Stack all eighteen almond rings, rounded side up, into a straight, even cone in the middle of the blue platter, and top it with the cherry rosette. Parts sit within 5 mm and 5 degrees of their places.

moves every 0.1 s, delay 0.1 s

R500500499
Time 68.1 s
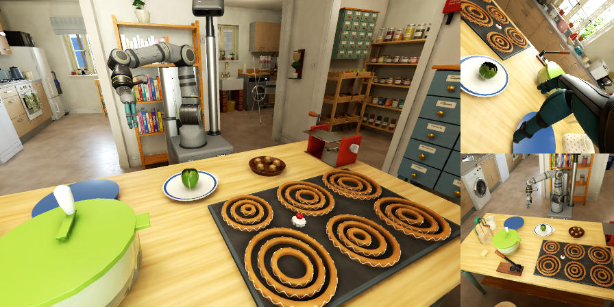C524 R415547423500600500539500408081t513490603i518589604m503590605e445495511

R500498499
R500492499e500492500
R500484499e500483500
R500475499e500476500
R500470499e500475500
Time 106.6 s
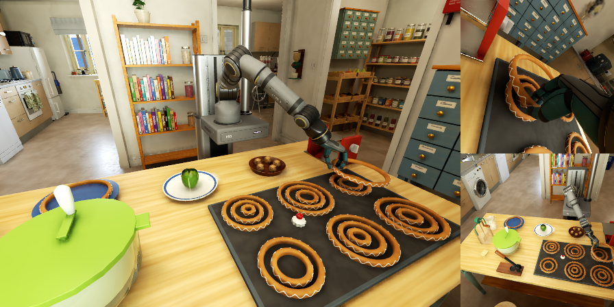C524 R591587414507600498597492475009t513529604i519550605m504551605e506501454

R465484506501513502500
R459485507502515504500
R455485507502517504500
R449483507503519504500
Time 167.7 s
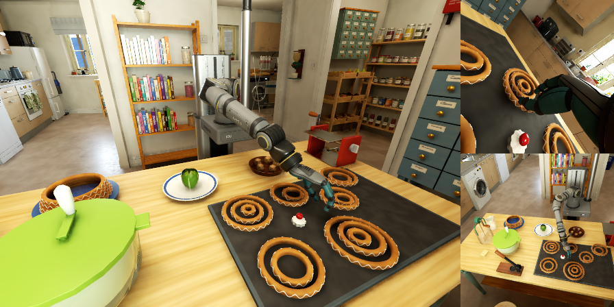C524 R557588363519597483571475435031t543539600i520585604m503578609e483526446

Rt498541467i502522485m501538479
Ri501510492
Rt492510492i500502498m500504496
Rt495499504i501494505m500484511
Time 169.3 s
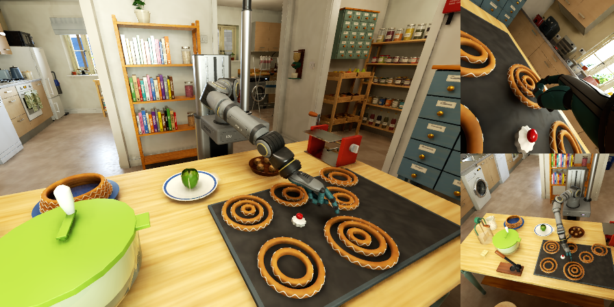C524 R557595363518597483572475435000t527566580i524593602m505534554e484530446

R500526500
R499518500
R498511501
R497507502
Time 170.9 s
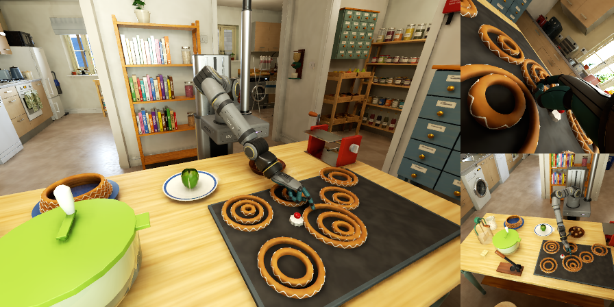C524 R549603379518597483572475435000t527565580i524592602m505534554e478517449

R500464500
R501470500
R500482500
R500493500
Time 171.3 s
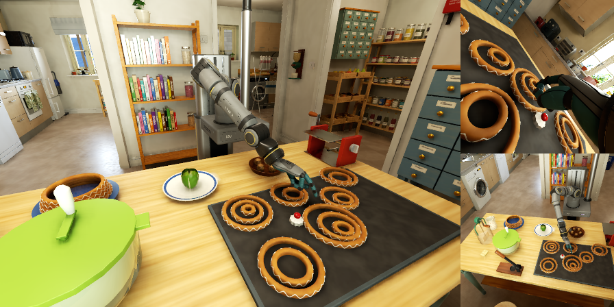C524 R549591379518597483572475435000t527565580i524592602m505534554e476511452

hold
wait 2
Rt500499502
Rt499487512i498500500m500498509
Rt495461525i496499501m499509534
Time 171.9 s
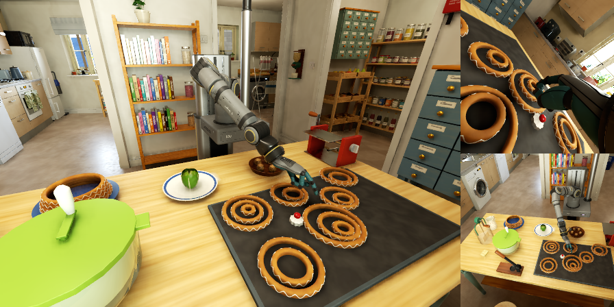C524 R549590379518597484572476435000t527565580i524592602m505534554e476510452

Rt491441524i494497502m499535548
Rt489439512i495495502m498555540
Rt490461502i497498501m499548519
Rt493477496
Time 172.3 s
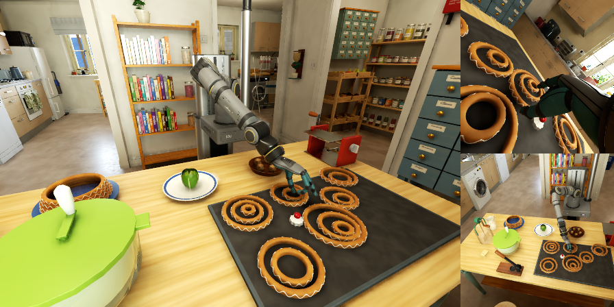C524 R549590379518597484572475435049t520514607i519590604m503561602e476510452

Ri500501500m501511500
Rt498493498
Rm500502500
hold
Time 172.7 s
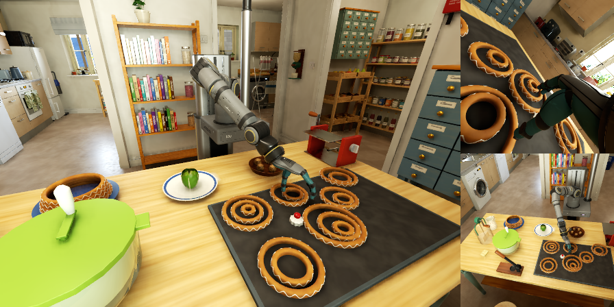C524 R549590379518597484572475435081t513490603i518589604m504589606e476510452

R501500499t500510501i500495501m500495499
R502499498501500502500t500516501i500490501m500490500
R505499495503500504500t500515501i500488501m500488500e505506496
R508499491506500506500t500512500i500488500m500488500e510509494
R511500487508501508500t500512500i500489500m500488500e516514491
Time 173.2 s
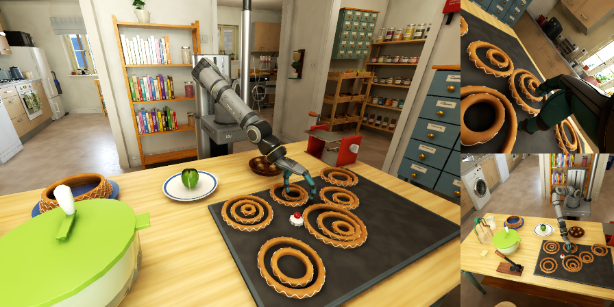C524 R550590378515598486573479435062t513504605i518578605m504579605e477511452

R514501485510500510500t500513500i500489500m500488500
R514503486509500510500t500513500i500488500m500488500
R511506490507500508500i500488500m500488500
R506506494504500506500t500503500i500495500m500493500
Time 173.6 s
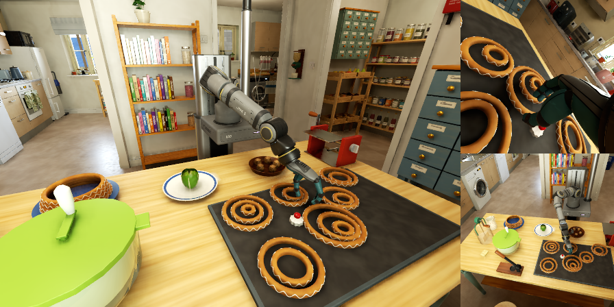C524 R554591374504600497574495433033t513519605i518564606m504564605e484517448

R503504497502500503500t500503500i500494500m500495500
Rt500501500i500497500m500499500
R500500500t500508498i500493499m500497499
Rt500502500i500498500m500499500
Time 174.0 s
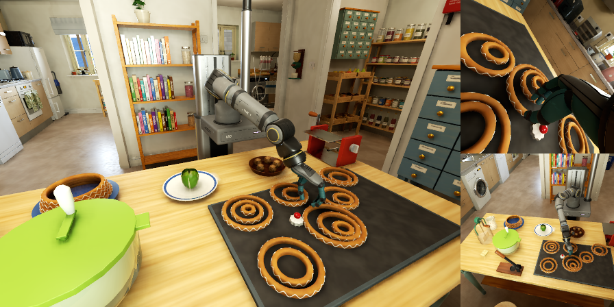C524 R556593373500600500574500433023t513522605i518557606m504558605e489520447

Rt499500500m500498500
R499504500i500502500
R498512501t500498500
R498519501
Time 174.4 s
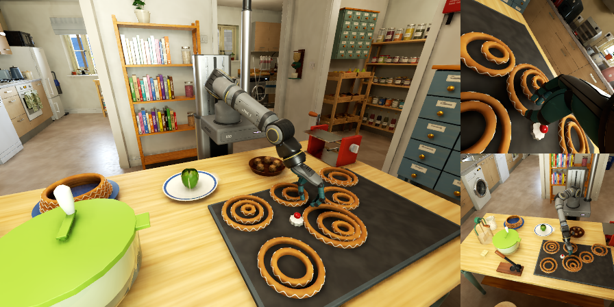C524 R555593373500600500574500433020t512523604i518556605m504556605e489519447

R499520501
R500516500
R501510499
R501506499
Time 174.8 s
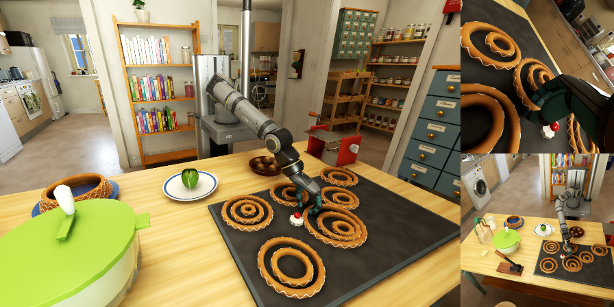C524 R555600373500600500574500433021t513522604i518556605m504556605e489523446

R500504500
R499504501
R499504501
R499504500
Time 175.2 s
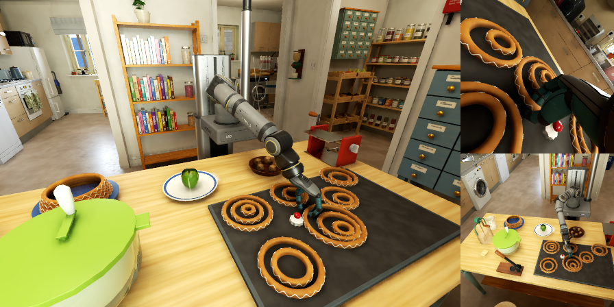C524 R555602373500600500574500433021t513522604i518556605m504556605e490524446

hold
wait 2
Rt500505500i500496500m500495500
hold
Ri500495500m500501500
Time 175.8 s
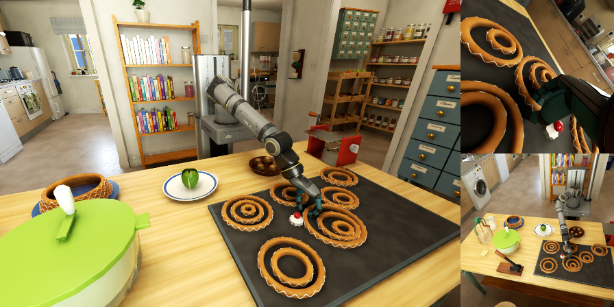C524 R555602373500600500574500433021t513522604i518556605m504556605e490524446

Rt500505500i500495500m500502500
Rt500504499i500499499m500498499
Rt501511497i500495498m500494499
Rt501517494i500491497m500492498
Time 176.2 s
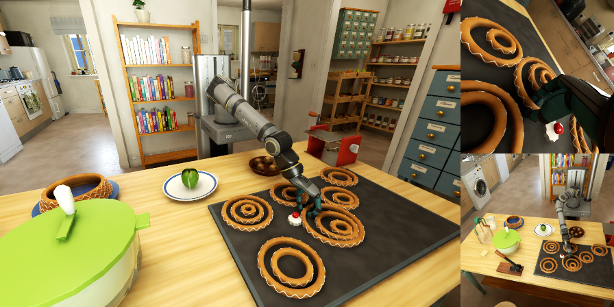C524 R555602373500600500574500433017t513524605i518552606m504555605e490524446

Rt502518494i499490497m500494498
Ri499490496m500495498
Rm500495498
Rt502516494
Rm500495498
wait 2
R500499500
R500494500
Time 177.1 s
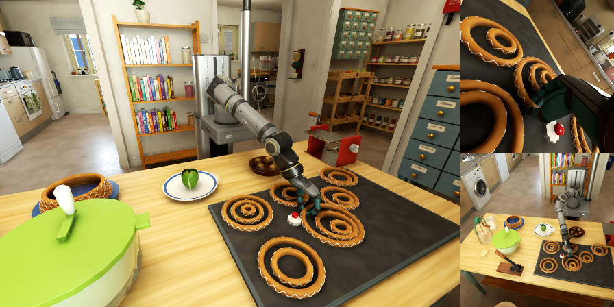C524 R555602373500600500574500433008t513529604i517549604m503550604e490525446

R500489499
R501486499
R506487495
R513491488
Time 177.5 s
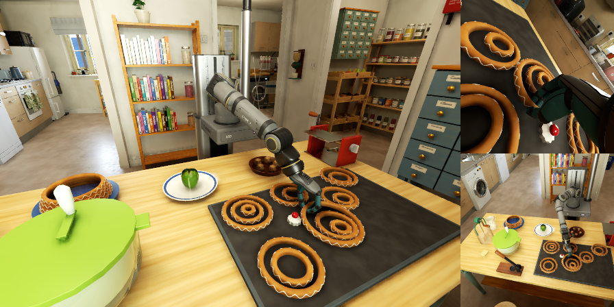C524 R555599373500600500574500433008t513529603i517550604m503550605e490523446

R519495482t501514495i500489496m501494498
R521499480
R517502484
R510504491
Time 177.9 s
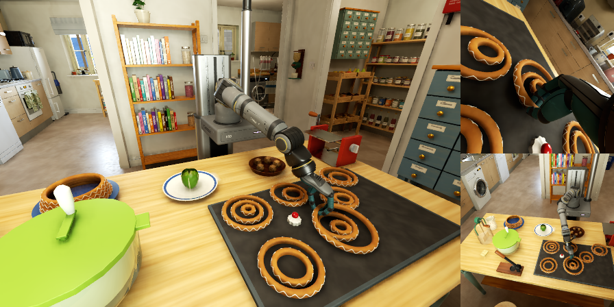C524 R562597367500600500574500433008t513530603i518550605m504550605e497528445

R503504496t500508497i500494498m500496498
R500502499t500501500i500499500m500499500
Rt500499500i500501500m500501500
Rt500499500i500502500m500502500
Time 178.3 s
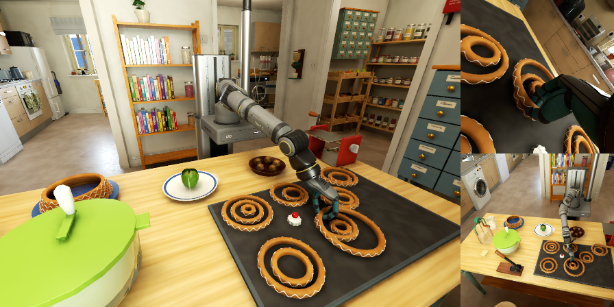C524 R563599365500600500574500433010t513528604i518550605m504550605e502532445

Rt500499500i500502500m500502500
Rm500502500
hold
Ri500499500
R500500500
R500501500
R500502500t500503501i500497501m499495500
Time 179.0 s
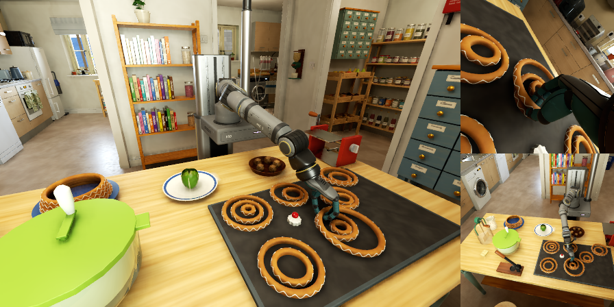C524 R563599365500600500574500433013t513527604i518552605m504553605e502532445

hold
Rt500499501i500495500m500495500
Rt500503499i499497499m500499499
Rt501511496i499493497m500497498
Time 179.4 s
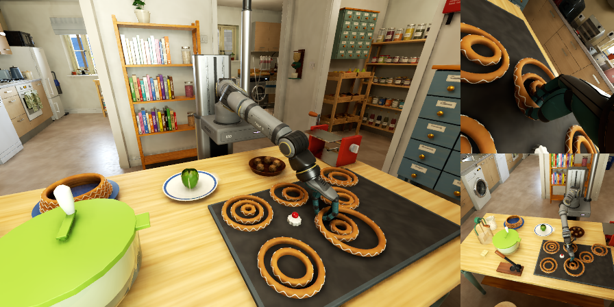C524 R564599365500600500574500433011t513527605i518550606m503550606e502532445

Rt502519493i499490496m500496498
Rt502520492i499488495m500494497
Rt502519493
hold
hold
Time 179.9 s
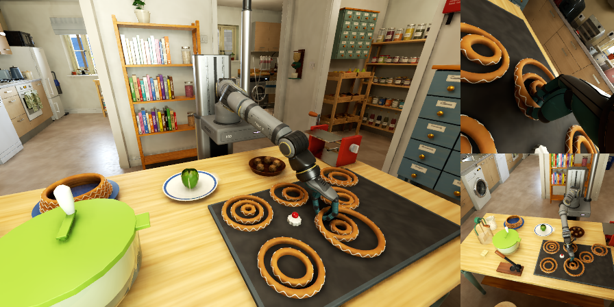C524 R563599365500600500574500433008t513529604i517549605m503550605e502532445

R499496500500501499500
R499492500
R499485500499500498500
R499481500498500498500
R496474500497501497500
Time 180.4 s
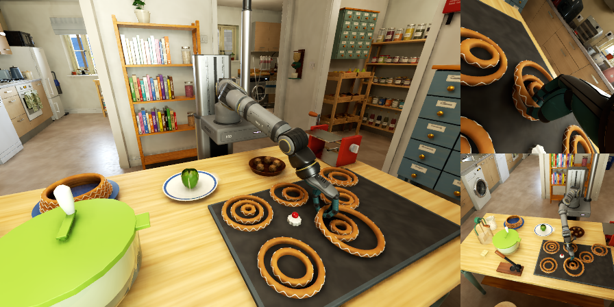C524 R563596365501600499574498433008t513529604i517549605m503549605e501530445

R492471500497503497500
R483469500497505497500
R474469499498508498500e473473506
R463471498499512498500e471470509
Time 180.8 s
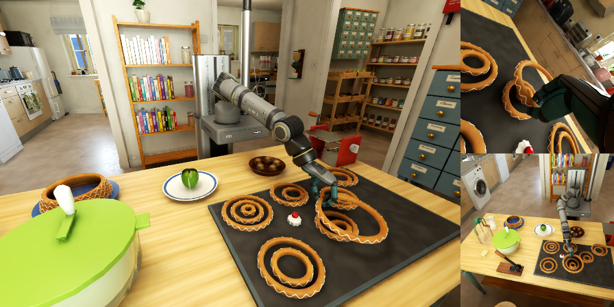C524 R560586365505600495571493430008t513529604i517549605m503550605e495522446

R455473498500515499500
R447476499500517499500
R444476499500519500500
R441476500499520500500t501518493i500487495
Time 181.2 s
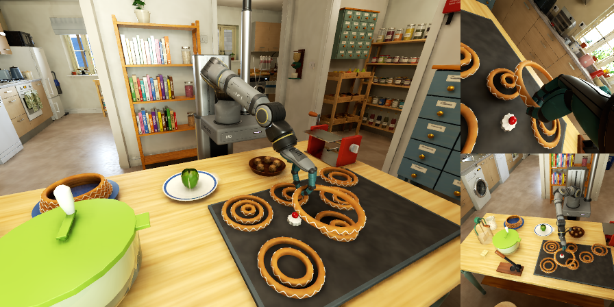C524 R543577364505600493556492418008t513529604i517549605m503550605e485510450

R441475501499520500500
R440476502500520500500
R440476503500520500500e487473522
R440477503500520500500
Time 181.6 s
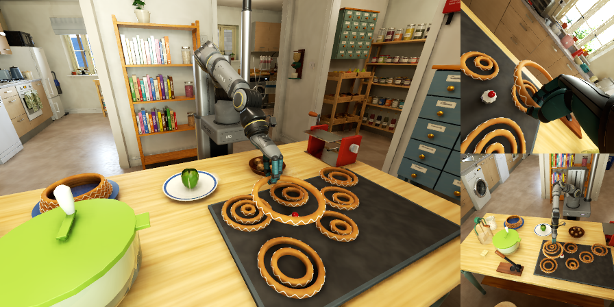C524 R522568364503600492534491406008t512529604i517549605m503550605e479497458

R440477504499520500500
R440477506499521500500
R439477507500521500500
R440478508500521500500
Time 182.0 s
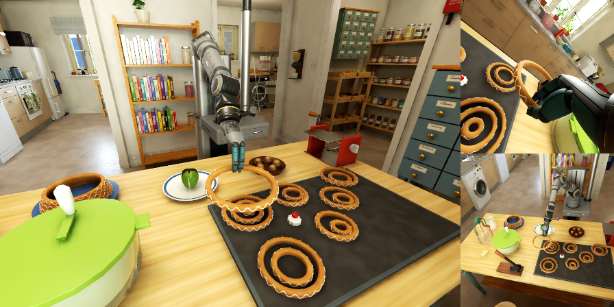C524 R500560366501599490509490401008t512529604i517549605m503550605e476488466

R440480508500521500500
R439485510499521501500
R438490511499522501500
R438496513499522501500e498494510
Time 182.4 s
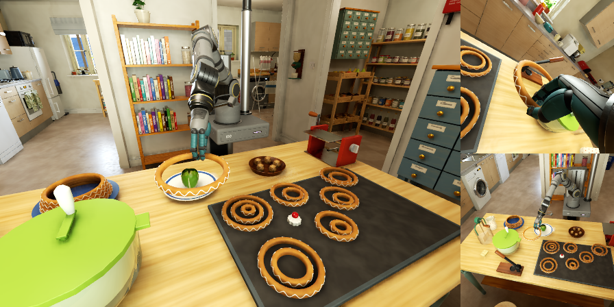C524 R481554368499599490486490402008t512529604i517550605m503550605e475483472

R438499514499522501500
R437502515500522501500
R438502516500522501500
R438503517499522501500
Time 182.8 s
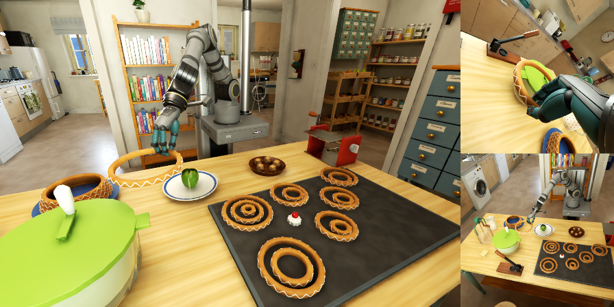C524 R455553374495599490456489411008t512529604i517550605m503550605e474481476

R439503518499522501500
R440504519499521501500
R441506519500521501500
R445512519500520501500
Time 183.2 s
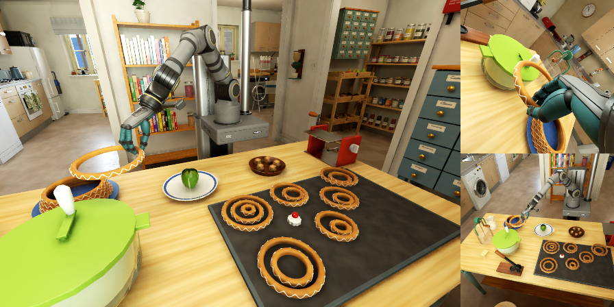C524 R433555380492599490434488426008t512529604i517550605m503550605e473482475

R448518519500519501500e489512492
R451525519499518501500e488515490
R451531520499518501500e487518488
R453533520500517501500e487520487
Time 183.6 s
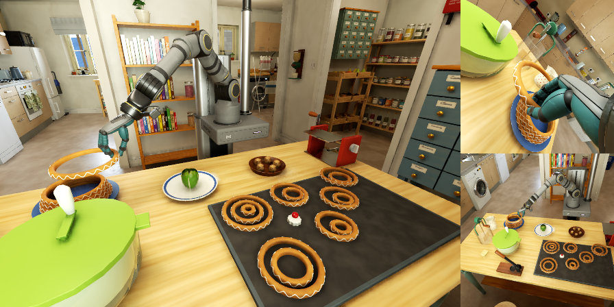C524 R413562387490599492418487444008t512529604i517550605m503550605e469486473

R457532519500516501500e487521487
R462528517500515501500e488521488
R468525515500513501500e490520490
R474521512500510501500e492517492
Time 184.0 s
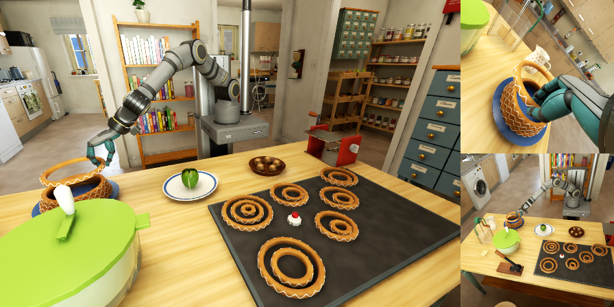C524 R398573393488599494409487461008t512529604i517550605m503550605e464493468

R480519510500507501500e493515494
R487514507499505501500e495511495
R491511504500503501500
R496505501
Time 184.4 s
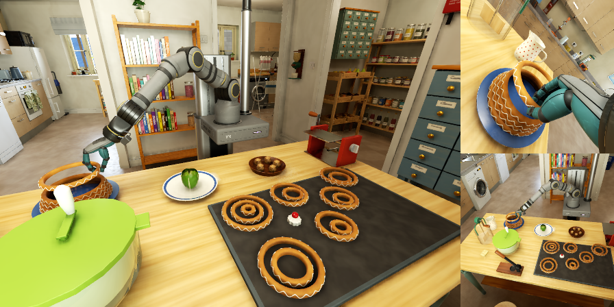C524 R390580397487599495406486470008t512529604i517550605m503550605e461499466

hold
hold
R501499500
hold
hold
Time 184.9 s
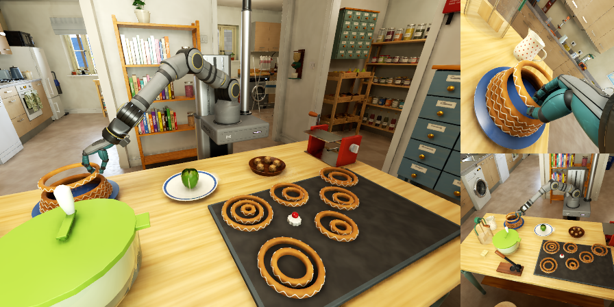C524 R390581397487599496406486470008t512529604i517550605m503550605e460500465

R501502499
R501506498
R501508497500500499500
R501508498
R501509499
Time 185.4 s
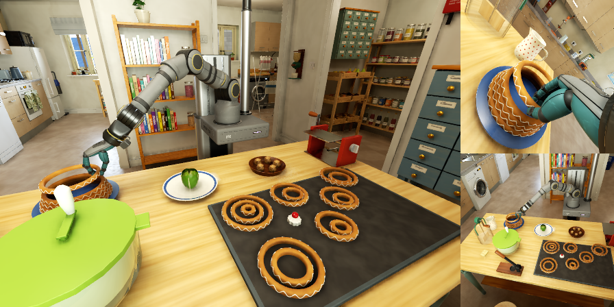C524 R390583397487599496406486470008t512529604i517550605m503550605e460502465

R501510499500500499500
R501510499
R501509500
R501507500
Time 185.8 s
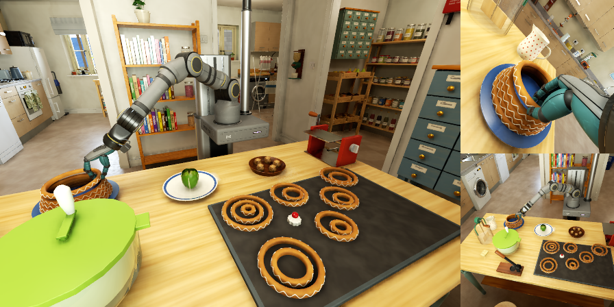C524 R390586396489599496405488470008t512529604i517550605m503550605e460504464

hold
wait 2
R500500500t501513495i500490496m501496498
Rt500505499i500497499m500498500
Rt500499500i500501500m500501500
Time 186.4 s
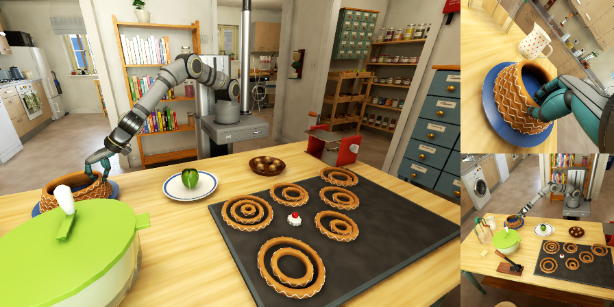C524 R390588396489599496405488470008t512529604i517550605m503550605e460505463

Rt500499500i500501500
Rt500498500i500502500m500502500
Rt500498500i500502500m500502500
Rt500495500i500505500m500505500
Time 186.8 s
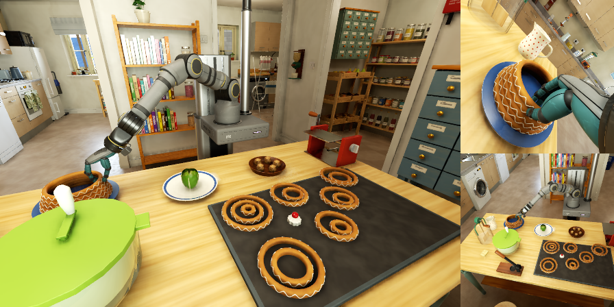C524 R390589396489599496405488470012t512527604i517552606m503552605e460505463

Rt501496500m500504500
hold
hold
Ri501500500
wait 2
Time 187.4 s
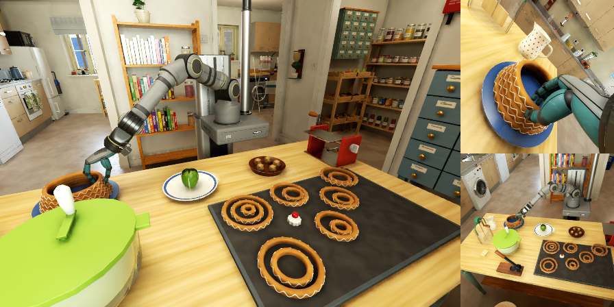C524 R390589396489599496405488470021t513523604i517556606m503556606e460505463

R501495499
R502490498
R505482495500498500500
R510478490500495500500
R518481481501490500500
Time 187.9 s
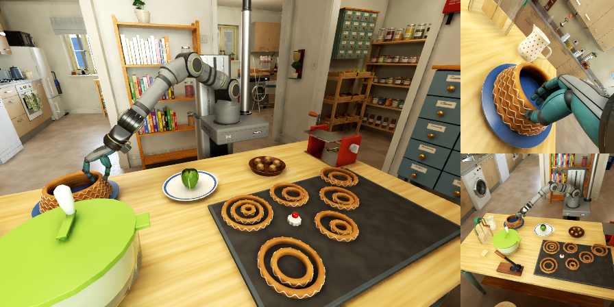C524 R391586396489599495406488469021t513523604i518556606m503556606e460503464

R526487472501486499500
R533493466501482499500
R537495464500480499500
R540497465500478499500
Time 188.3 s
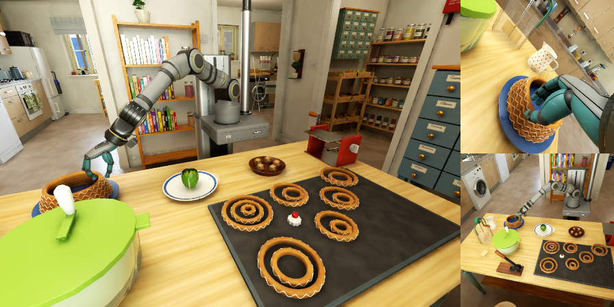C524 R399580387490599495411489455021t513523604i518556606m503556606e461501464

R541498467500478499500e498502500
R541499471501478499500e496502501
R541499474501478499500e496503501
R541499477501478498500e497502500
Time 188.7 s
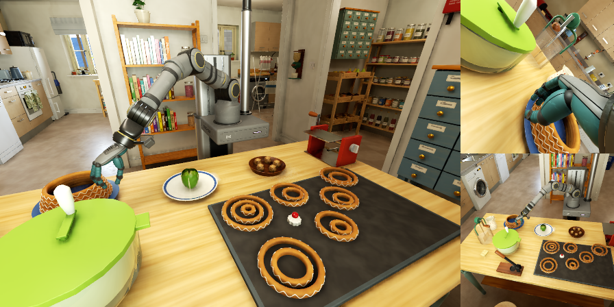C524 R414579375493599493427490433021t513523604i518556606m503556606e462501464

R541500480501478498500e497503501
R541500483501478499500e496502501
R542502486501478499500e495503502
R543502489501479499500e494503503
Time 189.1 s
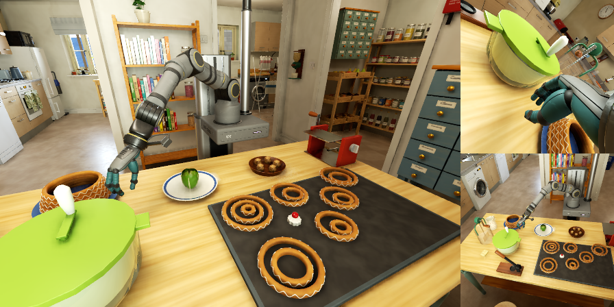C524 R427579368496600493445492417021t513523604i518556606m503556606e461502464

R543503492501479499500
R543503495501478499500
R543503498501478499500
R543504501501478499500
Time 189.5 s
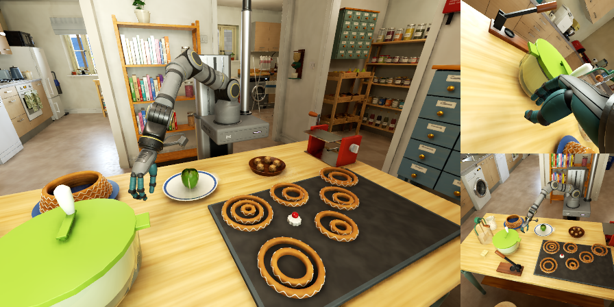C524 R444581365498600494472494404021t513523604i518556606m503556606e459503464

R544505504502478500500
R544506507502478500500
R545507510502478500500
R544507514501478499500
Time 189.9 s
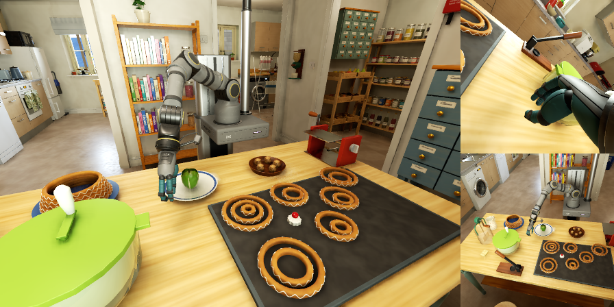C524 R460582366499600496499496400021t513523604i518556606m503556606e457504466

R545508516501478499500
R545508520501479500500
R546509522502479500500e492506504
R546509526502478500500e491506505
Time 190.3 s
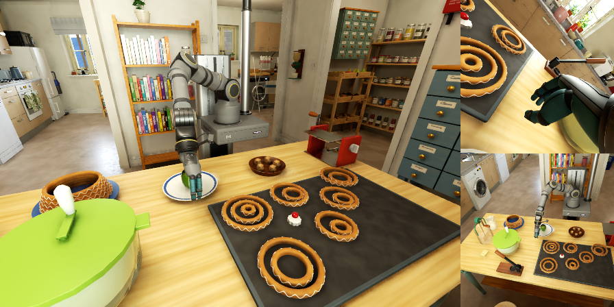C524 R476585372500600497526497404021t513523604i518556606m503556606e454505467

R545510528502478500500e492508503
R542511528501480500500e495504503
R536512525501484500500e497505501
R526511519501488500500e498505499
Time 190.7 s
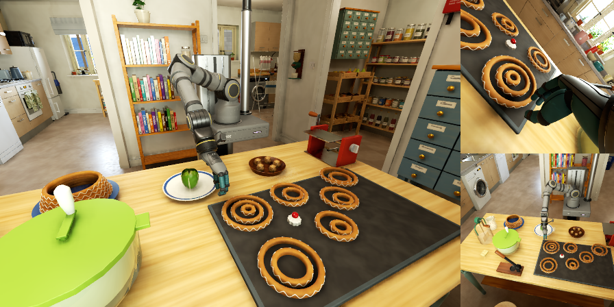C524 R492589382500600499551499414021t513523604i518556606m503556606e452507469

R517510512501492500500e498505499
R509506506e499504499
hold
hold
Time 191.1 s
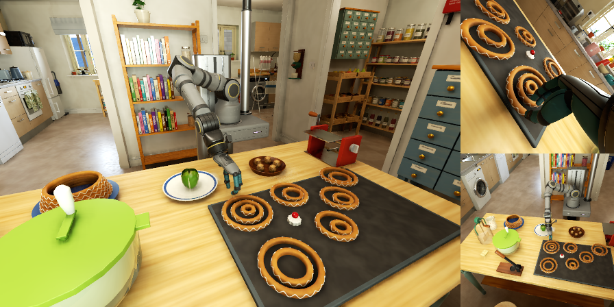C524 R500592387500600500561500421021t513523604i518556606m503556606e451508468

hold
hold
R499509500
R498517501
R498521501
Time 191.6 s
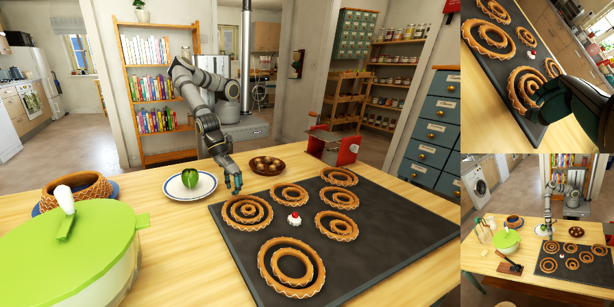C524 R500593388500600500561500421021t513523604i518556606m503556606e451509468

R499519501
R498513502
R497508504
R497504504
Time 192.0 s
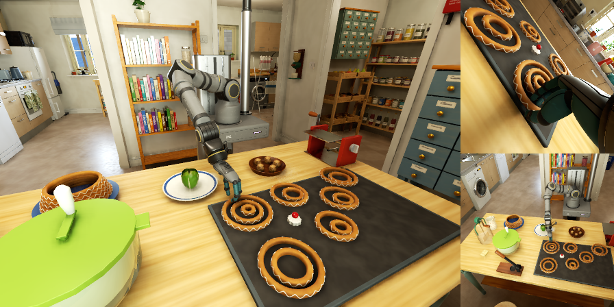C524 R499600388500600500561500421021t513523604i518556606m503556606e451512467

R497504503
R499505502
R500505501
hold
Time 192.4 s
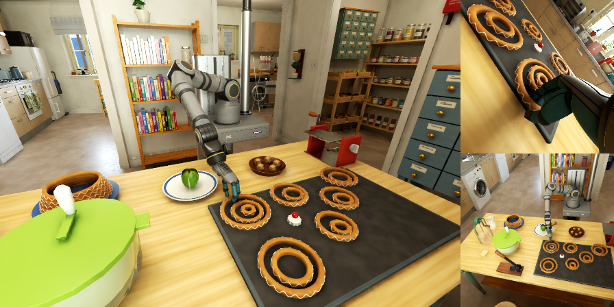C524 R498602389500600500561500421021t513523604i518556606m503557606e451512467

R500502500m501500500
Rt500502500i500496500m501497500
Rt500505500i500494500m500495500
Rm500495500
Rt500504500m500495499
